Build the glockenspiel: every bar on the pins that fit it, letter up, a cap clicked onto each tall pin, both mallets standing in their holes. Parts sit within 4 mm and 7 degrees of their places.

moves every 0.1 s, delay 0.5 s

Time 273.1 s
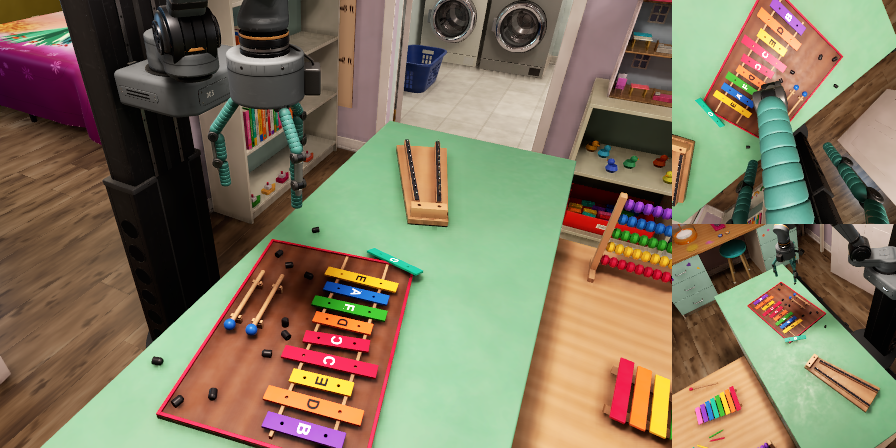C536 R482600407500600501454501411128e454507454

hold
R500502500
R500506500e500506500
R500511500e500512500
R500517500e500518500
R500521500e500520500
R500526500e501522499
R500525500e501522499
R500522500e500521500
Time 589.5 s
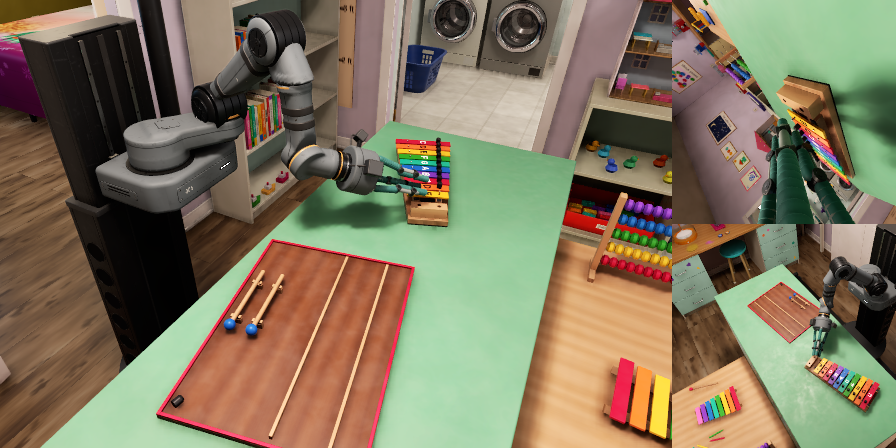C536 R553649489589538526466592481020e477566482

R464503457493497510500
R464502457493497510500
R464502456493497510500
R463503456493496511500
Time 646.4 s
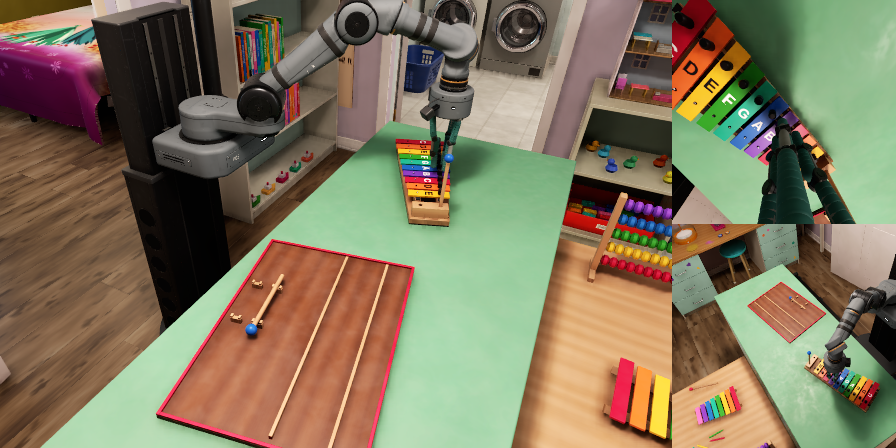C536 R574652524499600500600501491021e517567525

R500508500
R500507500
R500509500
R500510500
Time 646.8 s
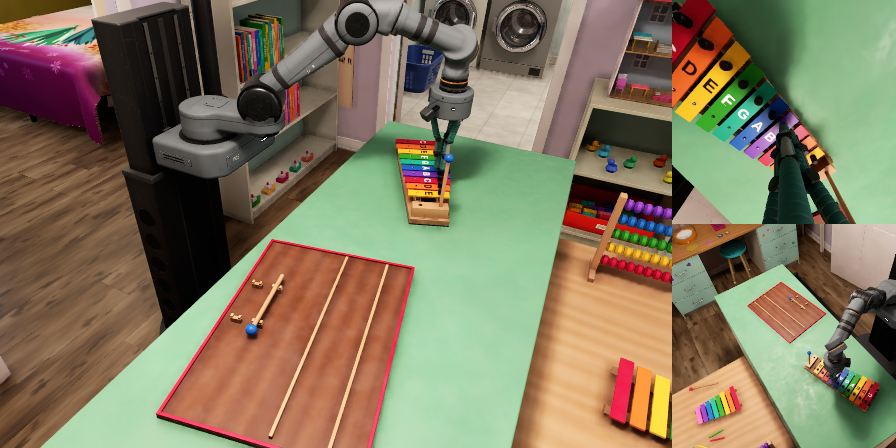C536 R574653524499600500600501491002e517567525

R500506500
R500502500
R500498500
R500495500
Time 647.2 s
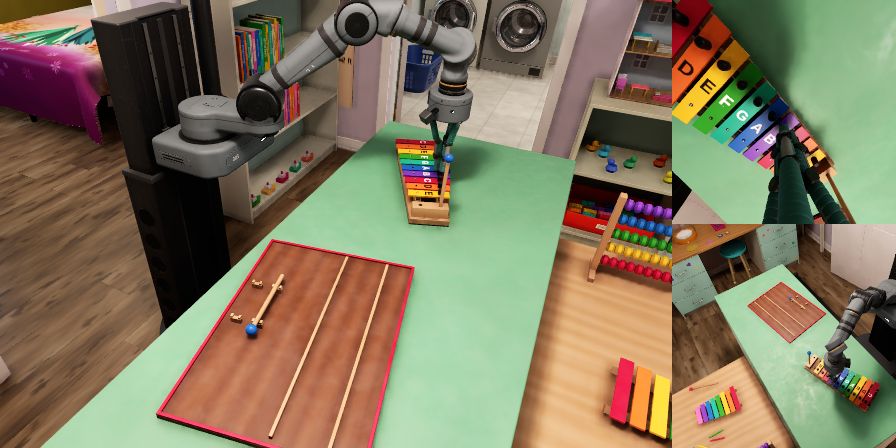C536 R574655524500600500600500491002e517567525

R500494500
hold
hold
hold
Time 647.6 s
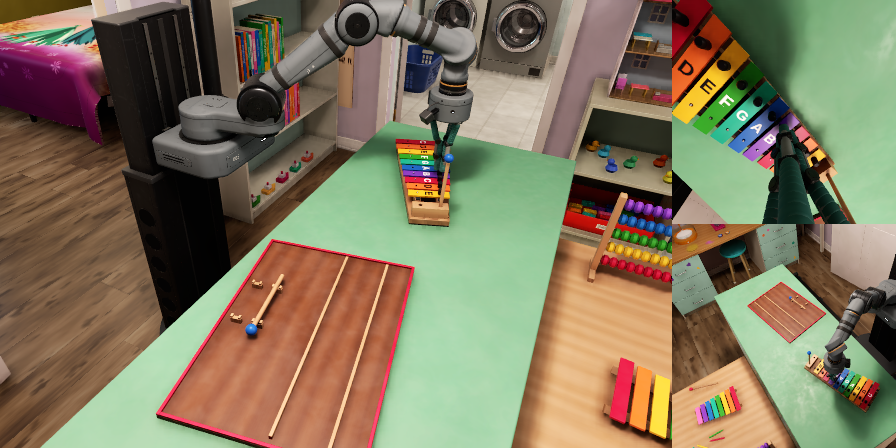C536 R574655524499600500600501491002e517567525

hold
R498491498500501500530
R495483494500502500500
R485483482500506500500
R474489470500509500500
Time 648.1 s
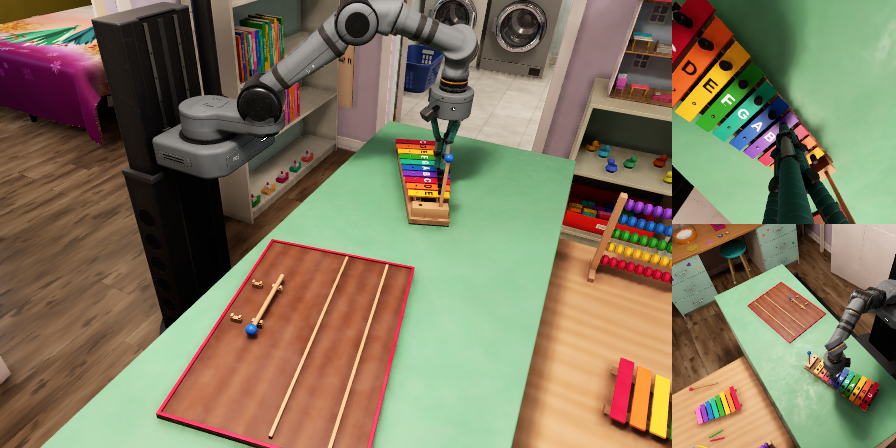C536 R574653524499600500600501491002e517567525

R467496461500511500500
R465500458500512500500
R464503458500513501500
R464504459500513501500
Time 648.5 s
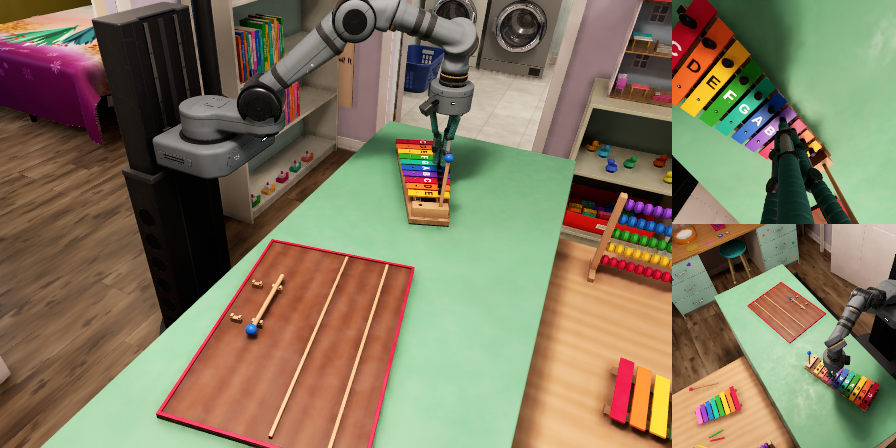C536 R572648522500600500599500489013e516565525

R464504458500512501500
R464503458500512501500
R464503458500513501500
R465504458500513500500
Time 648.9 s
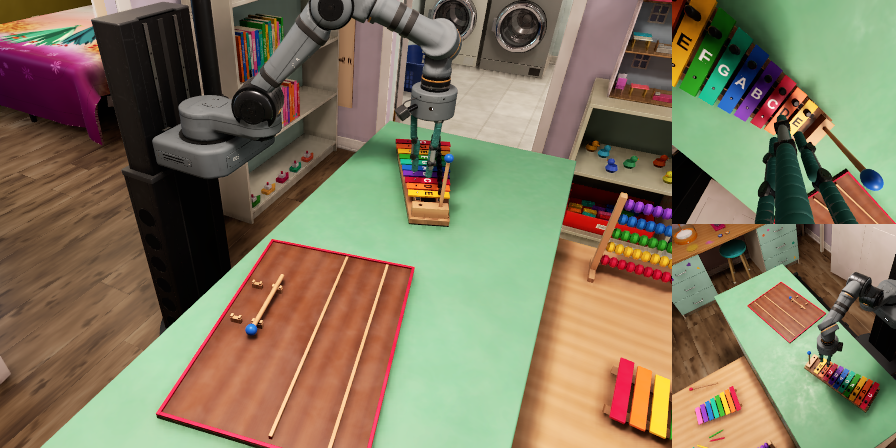C536 R558647506500600500596500472032e504557516

R465504458500512500500
R464504458500512501500
R464503459500512501500
R464504459500512501500
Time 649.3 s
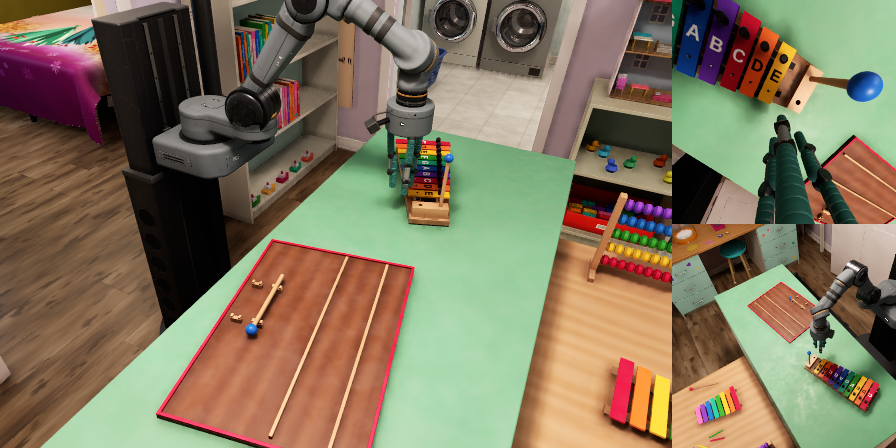C536 R543649488500600500589500455032e493552507

R464504458499512500500
R463504458499513500500
R464503458500513500500
R464503459500512501500
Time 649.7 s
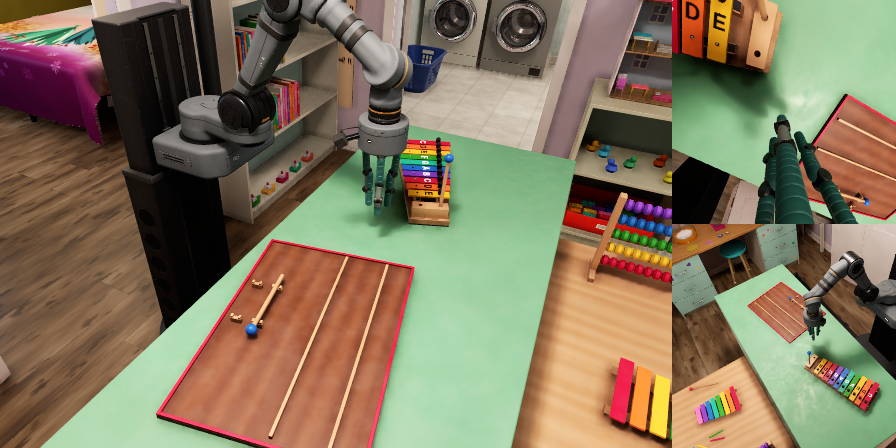C536 R527650470500600500579500439032e484550497

R464504458500512501500
R464504458499513500500
R464503458499513500500
R464503459499512500500
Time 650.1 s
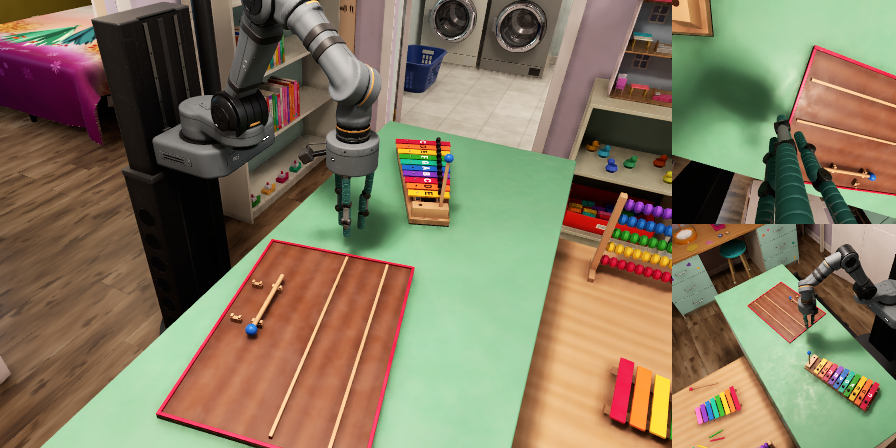C536 R511652452500600500566500425032e475549488

R464504458500512500500
R464504458500512500500
R465504460499512501500
R469505465499511501500
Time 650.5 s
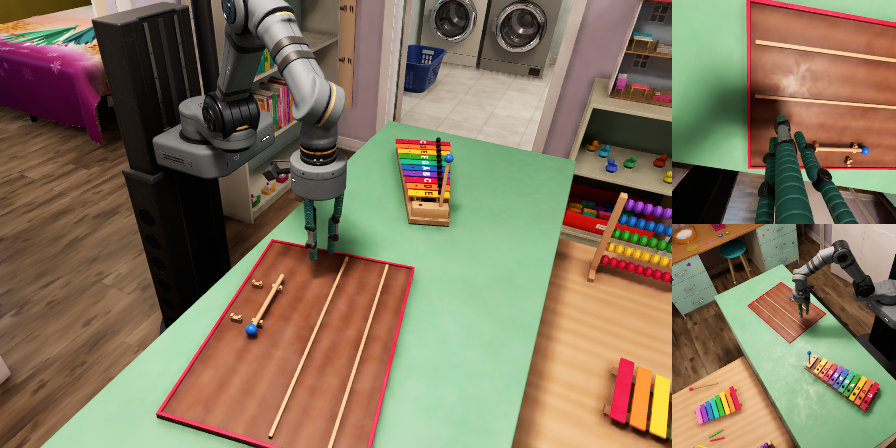C536 R496654434500600500551500414032e468551477

R479507476499508500500
R487509485499505500500
R495506494
hold
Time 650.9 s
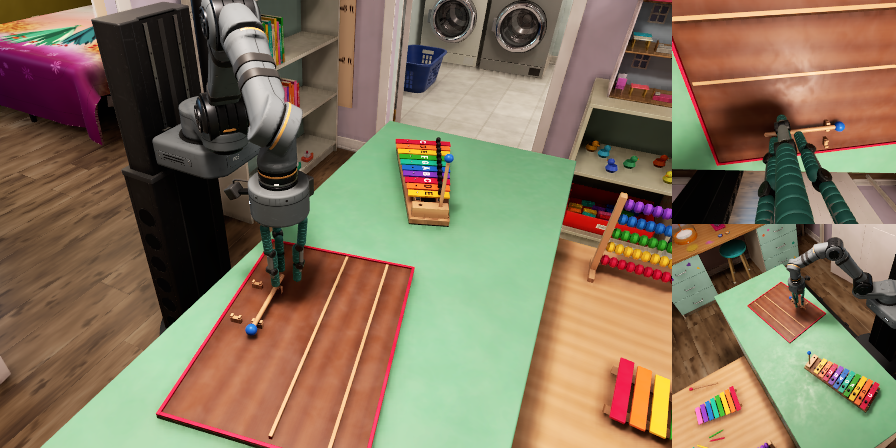C536 R481655417500600501535501406032e460555466

hold
R501500500
hold
hold
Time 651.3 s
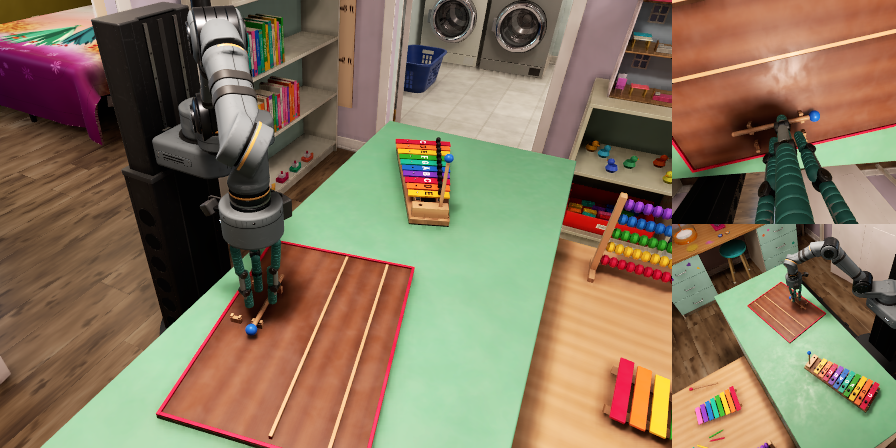C536 R472658407500600501525501403032e456559457

hold
R501505500500501500500
R501509500
R501512500
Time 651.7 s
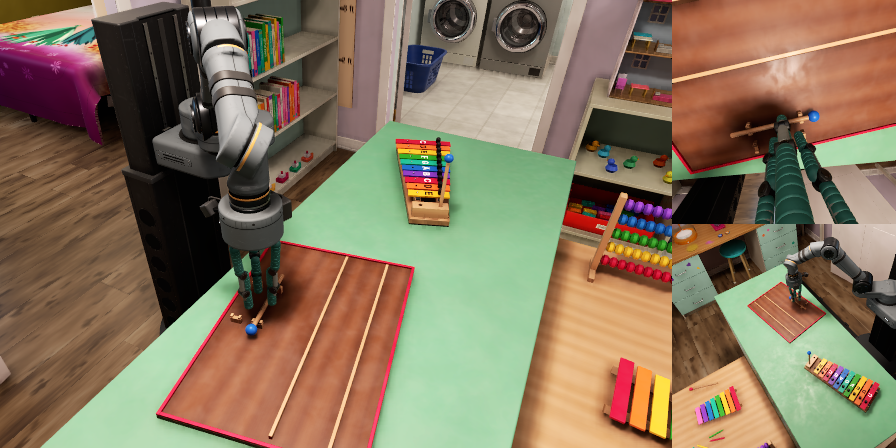C536 R472658407499600500525500403032e456559457

R501511500500500499500
R500509500
R499506500
R500503500
hold
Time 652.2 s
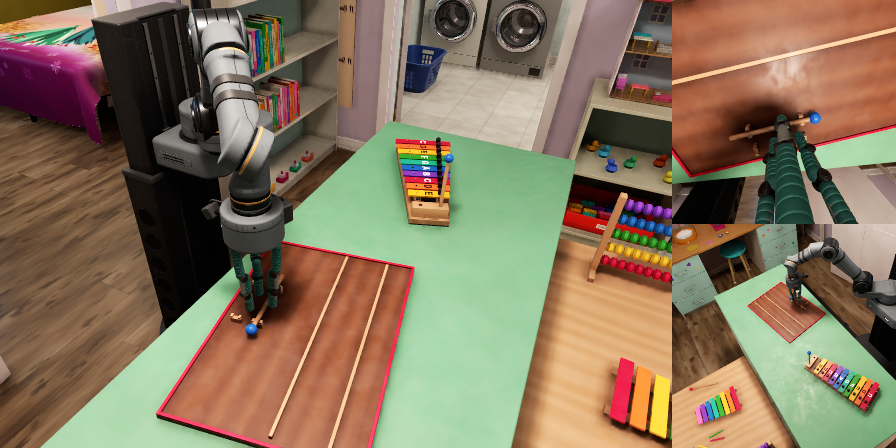C536 R473660407499600500524500403032e456560457

hold
R500500500500500500476
hold
hold
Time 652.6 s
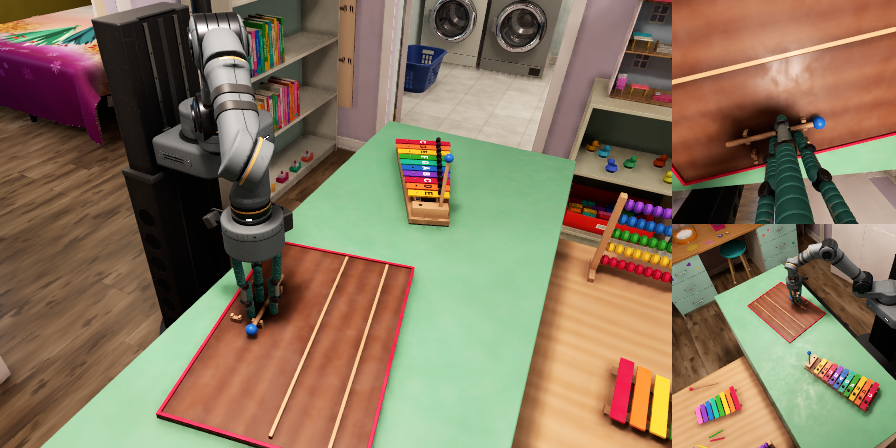C536 R473664407500600500524500403032e456561455

hold
hold
hold
hold
hold
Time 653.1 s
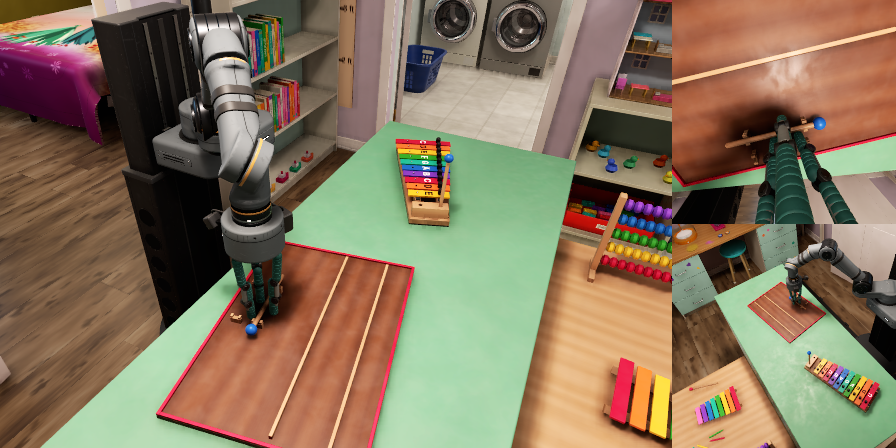C536 R473664407500600500524500403029e456561455

R500498500
R501490501499500500500
R504482503497499500500
R517478511492498499500
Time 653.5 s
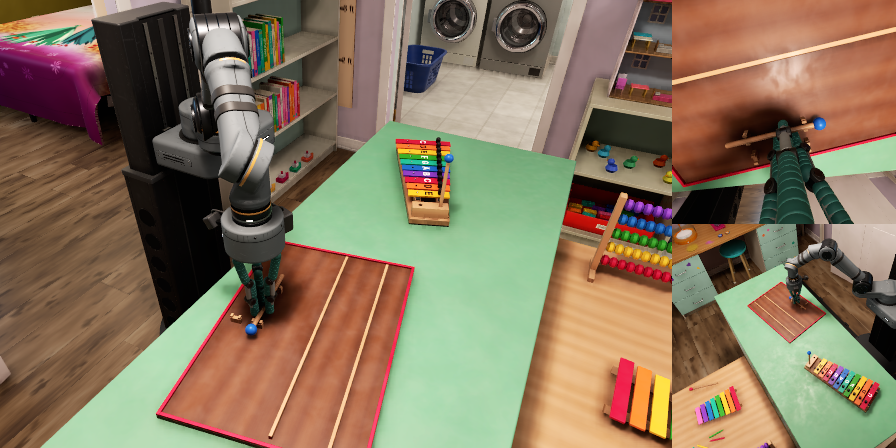C536 R473664407500600500524500403014e456561455

R531479519487496498500
R540482524483495498500
R542486525482495499500
R542489525482495499500
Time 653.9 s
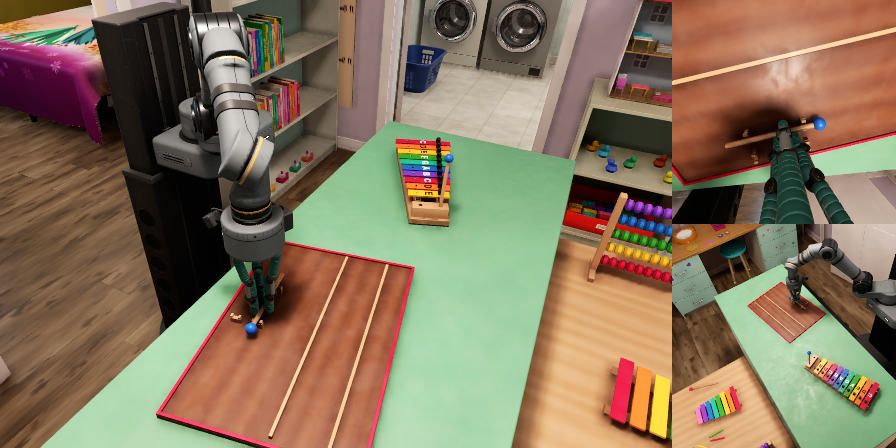C536 R473663407500600500524500403014e456561456

R542490525482495499500
R541490526483496499500
R539490526483496499500e531498551
R535491524484497500500e532502551
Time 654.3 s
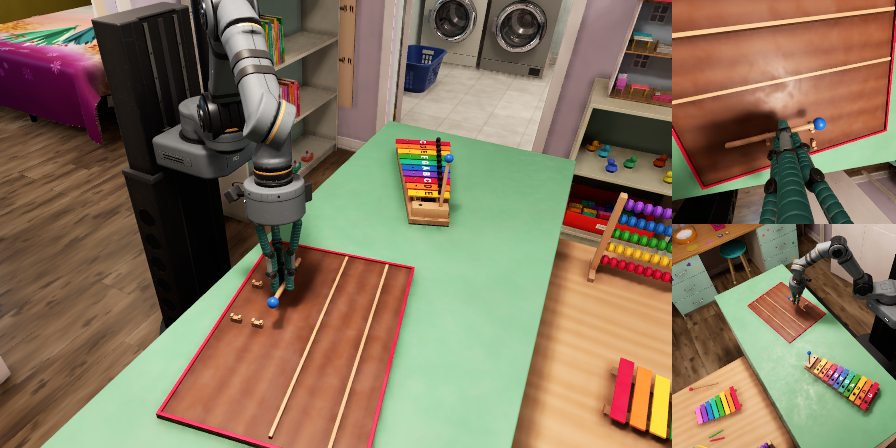C536 R484654414503598482529481406014e460551472

R532491525485497500500
R530491524485498500500
R532490527483498501500
R535489530480498501500
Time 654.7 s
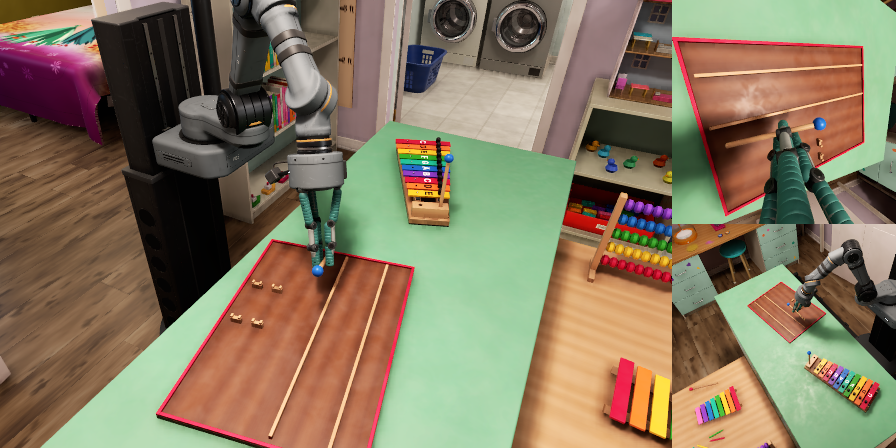C536 R502650425507590457535457417014e470546493

R537488533479497501500
R536487535479497500500
R533488536480498500500
R530489539480498501500
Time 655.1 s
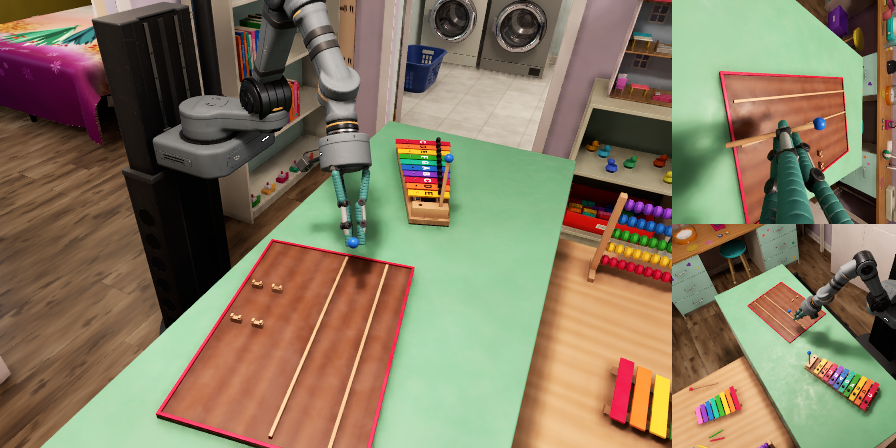C536 R516647436511578439539440430014e482548513

R527489541480498502500
R525489543480498502500
R523489543481499502500
R522490543481500502500
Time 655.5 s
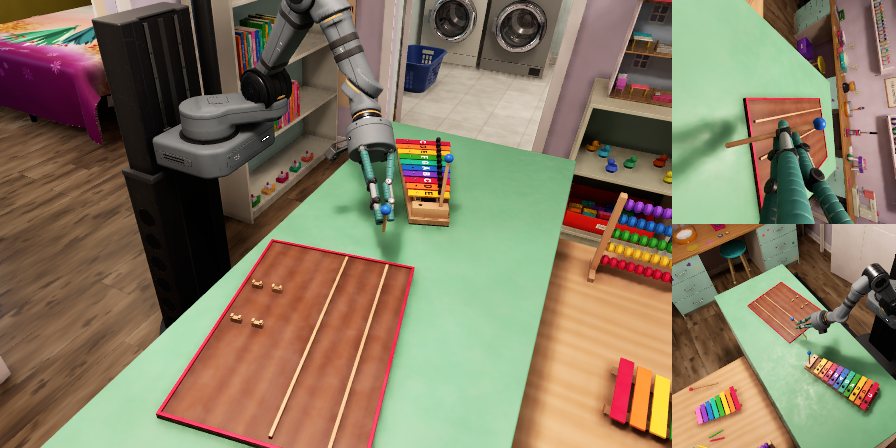C536 R531642450514558420543423452014e492553530

R521491541481500502500
R519493537482500502500
R513499525487500501500
R507505513492500501500
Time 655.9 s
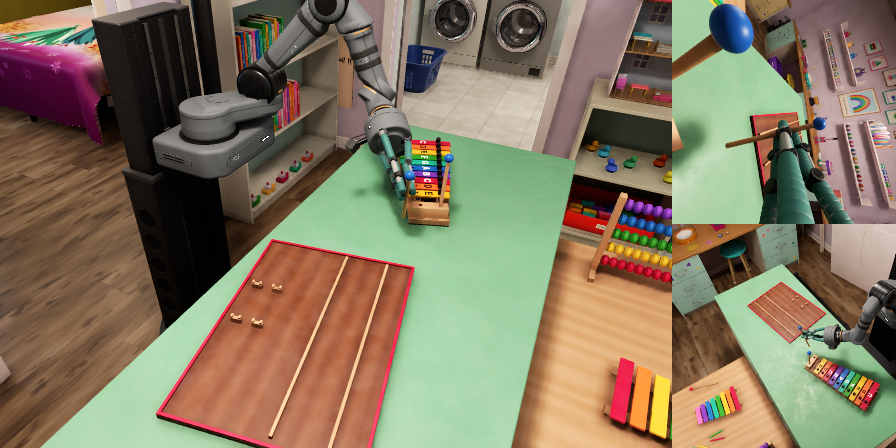C536 R543637467516533407546414478014e505561544

R502505504
R500502500
R499500499500500500500
hold
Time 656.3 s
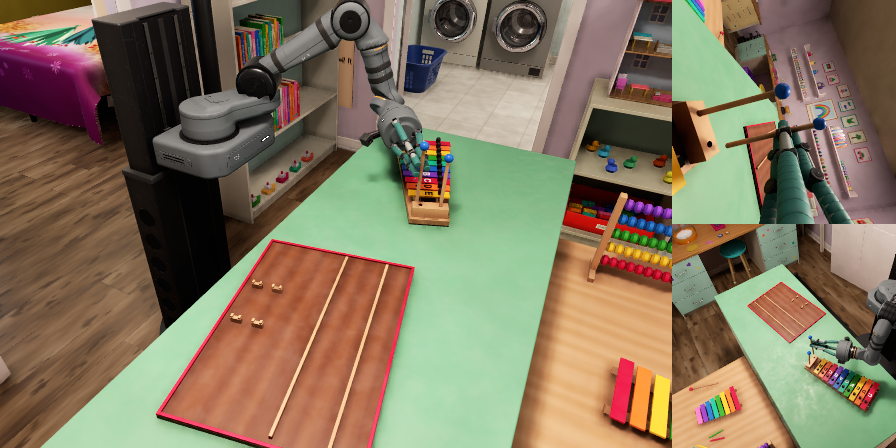C536 R553633485516507402549413502014e516575559

R500500499
hold
hold
hold
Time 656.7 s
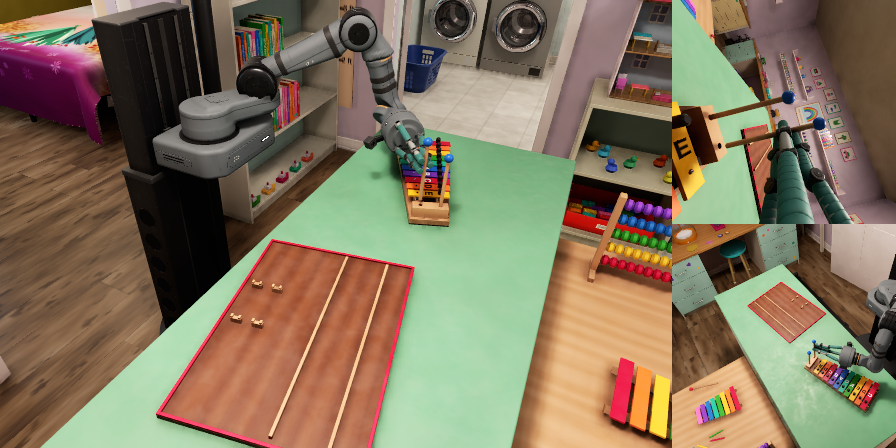C536 R555634489516500401549413508014e519580562

R500501500
R501503499
R502505498499500500500
R501506499
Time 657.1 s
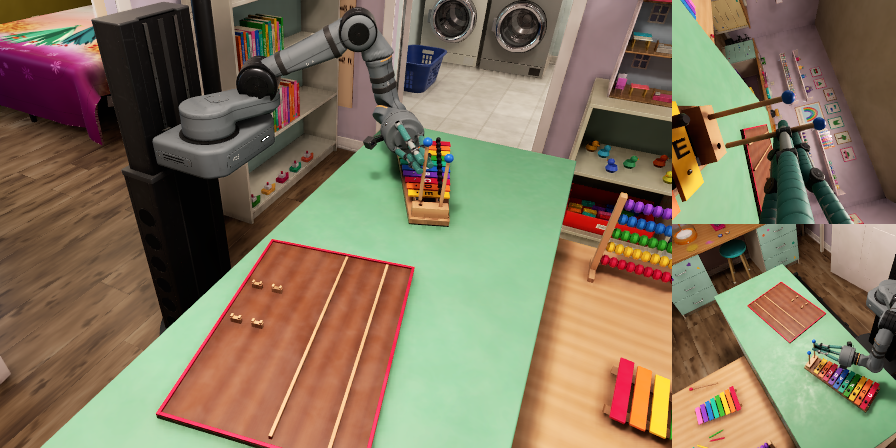C536 R555634488516500401549413508014e520580562

R500506500
R500506500
R500506500
R501506500
R501507500
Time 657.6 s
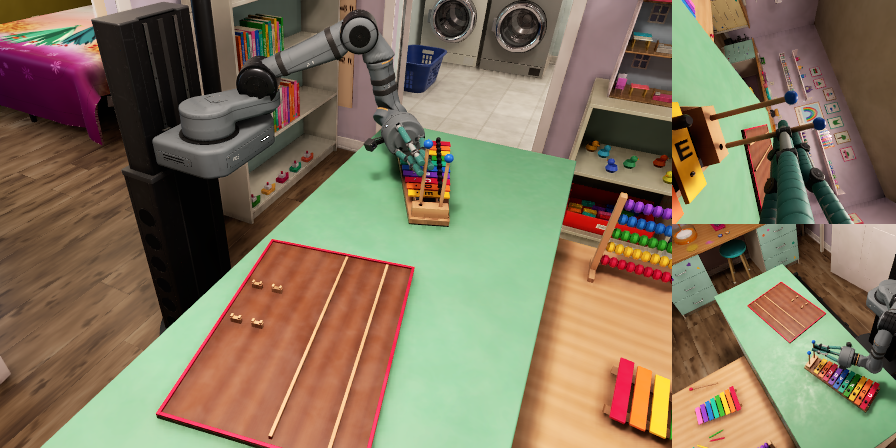C536 R555635488516499401549414509014e520582561

R500506500
R499506500
R500506500
R500506500
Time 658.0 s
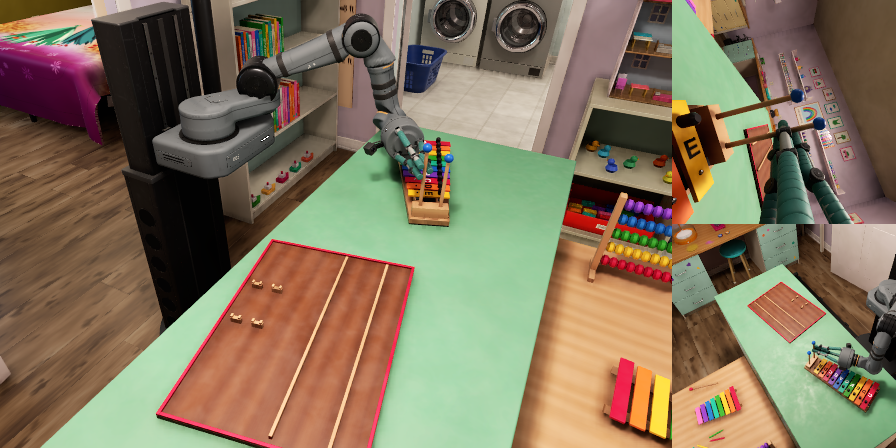C536 R555638488516499401549413509014e522584561

R500505500
R500505500
R500506500
hold
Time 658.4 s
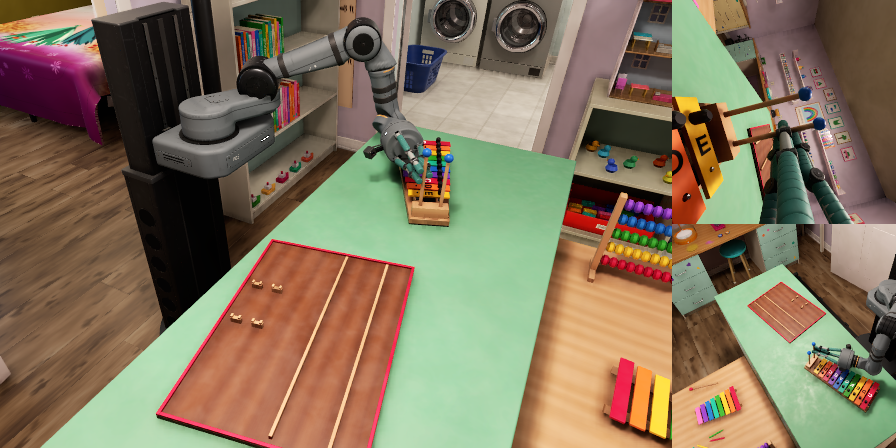C536 R555641488516499401549414509014e523586561

R500502500
R500501500
hold
R500501500499500500510
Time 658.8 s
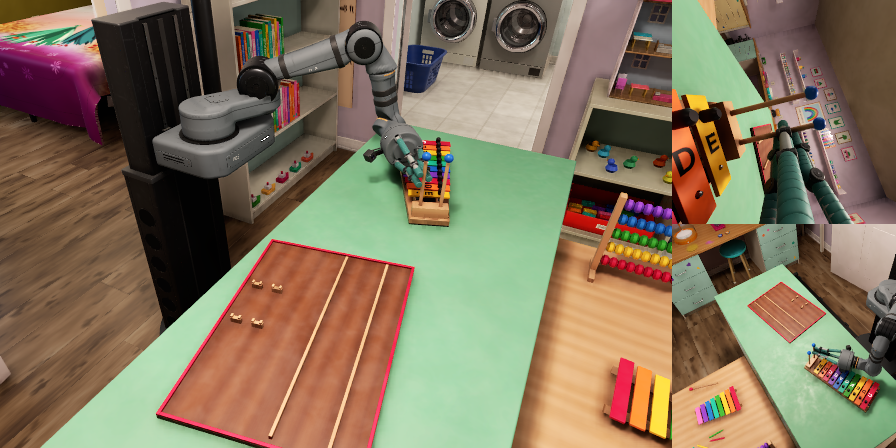C536 R555643488516499401549414509014e524588561

R500501500499500500505
hold
R500500500
hold
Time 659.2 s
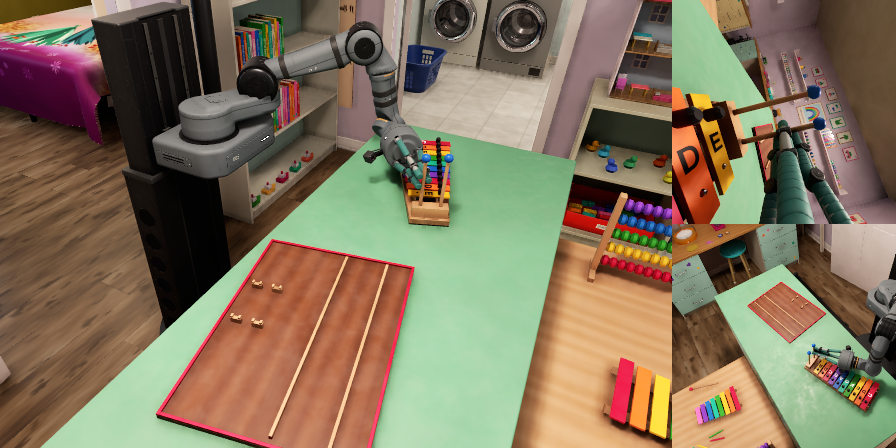C536 R555644488516500401549413508014e524589561

hold
hold
hold
R500500500499500500519
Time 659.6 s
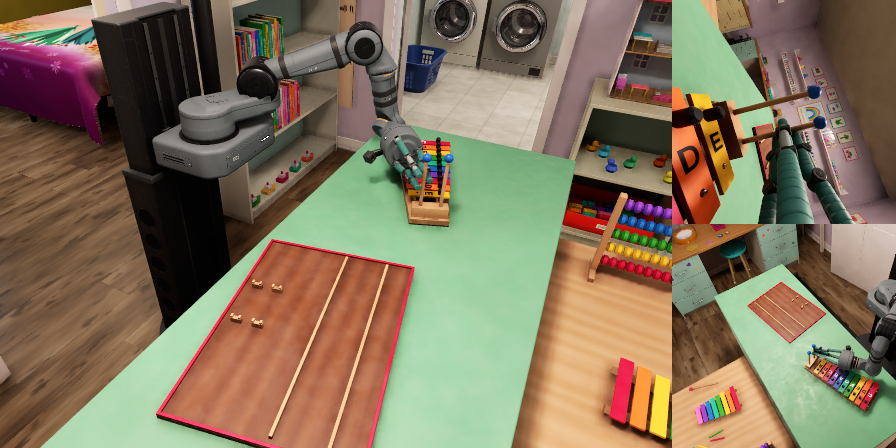C536 R555644488516500401549413508019e524589561

hold
hold
hold
hold
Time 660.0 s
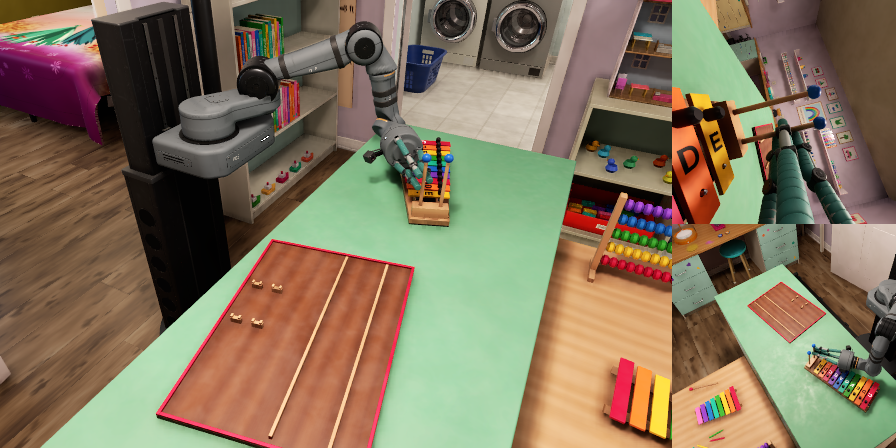C536 R555644488516500401549413508019e524589561

hold
R500500504
R498499515
R496493528
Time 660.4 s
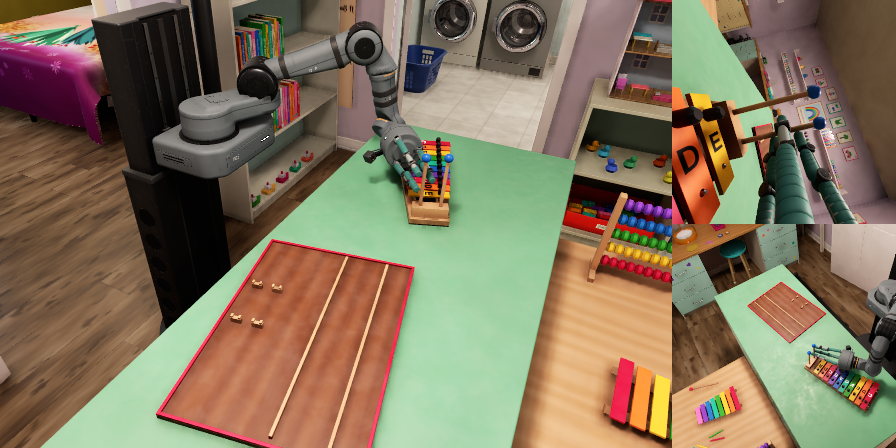C536 R555644488516500401549413508035e524589561

R494480538
R493471538500500500500
R494471529
R497477518
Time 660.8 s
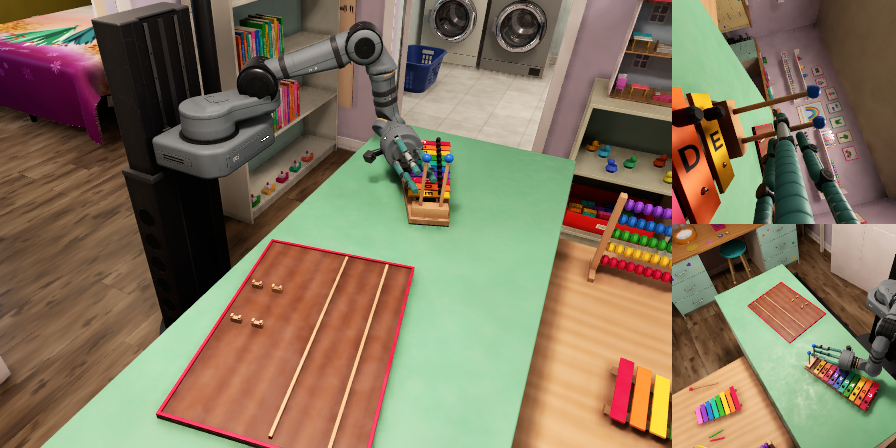C536 R555644489516500401549413508038e524589561

R499488508
hold
hold
hold
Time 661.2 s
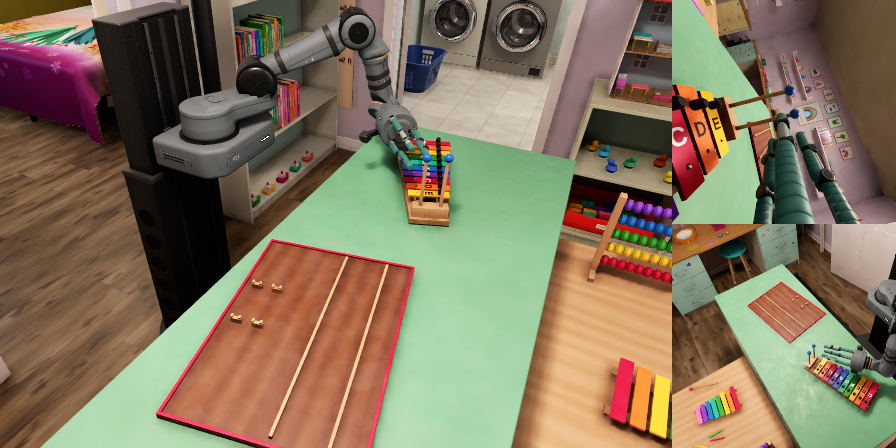C536 R552635504517500401549413509038e519583572

hold
hold
hold
hold
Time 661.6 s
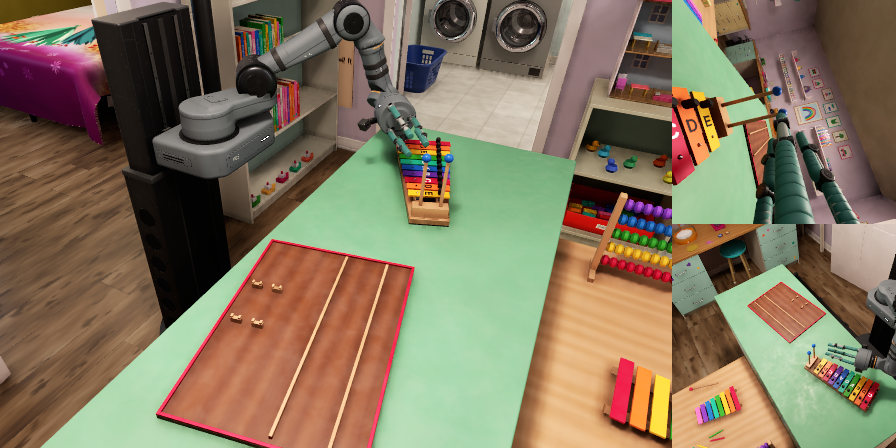C536 R552630507516500401549413509038e515578576

hold
hold
hold
hold
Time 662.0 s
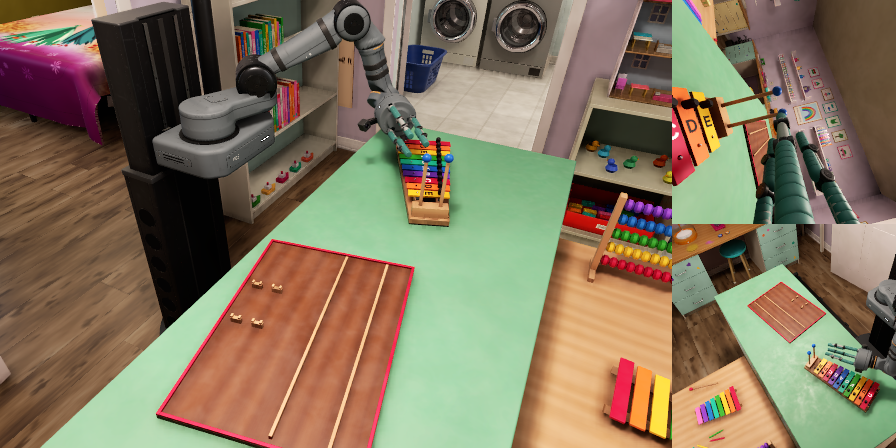C536 R552630507516499401549413509038e515578576

hold
hold
hold
hold
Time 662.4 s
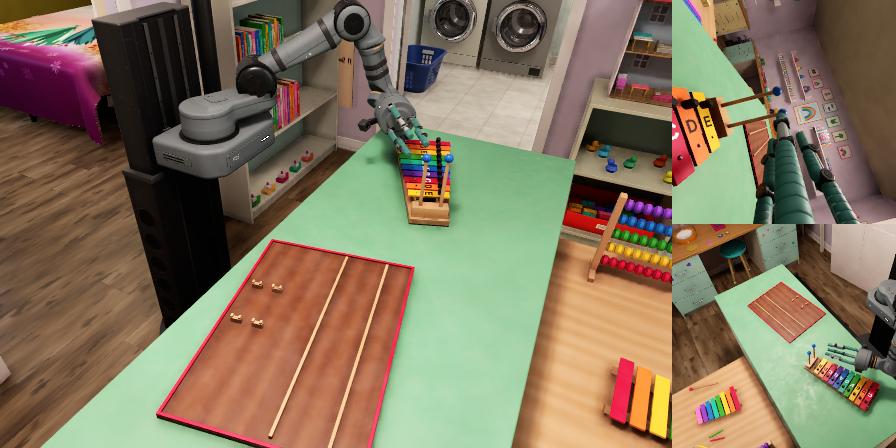C536 R552630507516499401549413509038e515578576

hold
hold
hold
hold
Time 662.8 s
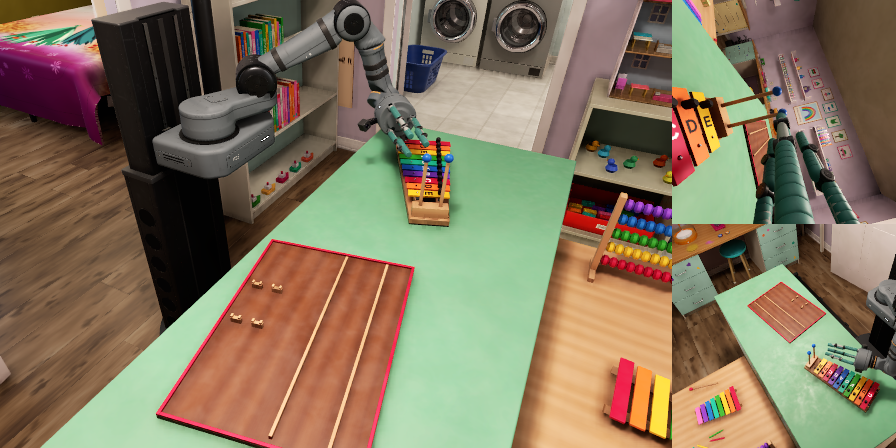C536 R552630507516499401549413509038e515578576

done
